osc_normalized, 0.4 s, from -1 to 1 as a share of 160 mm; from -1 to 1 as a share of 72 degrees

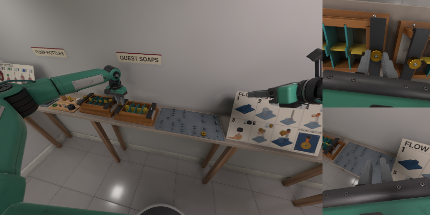R 515 -325 1123, 75 35 -57, 42 -91 0, 18. L 693 326 904, 0 2 -100, 24 97 2, 25. Base. Camera 139 6 1352, 76 6 -65, 8 -100 0

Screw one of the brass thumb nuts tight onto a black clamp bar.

[0.000, 0.000, 0.000, 0.000, 0.000, 0.000, 0.68, 0.000, -0.002, 0.000, 0.000, 0.001, -0.012, 1.00, 0.000, 0.000, 0.000]
